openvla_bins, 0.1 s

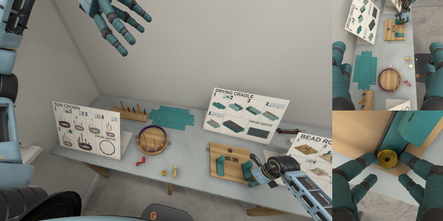R 439 355 612, 1 68 74, 96 -20 18, 33, tips 19 -24 131, 19 25 131, -19 25 131, -19 -24 131. L -76 -196 300, 73 51 45, -19 79 -58, 112, tips 19 66 131, 19 -66 131, -19 -66 131, -19 66 131. Base. Camera 732, 0 -68 -74

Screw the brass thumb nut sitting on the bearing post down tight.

129 128 128 128 118 117 75 128 128 128 128 128 128 128 128 128 128 128 128 128 128 128 128 128 128 255 128 128 128 128 128 128 128 128 128 128 128 128 128 128 128
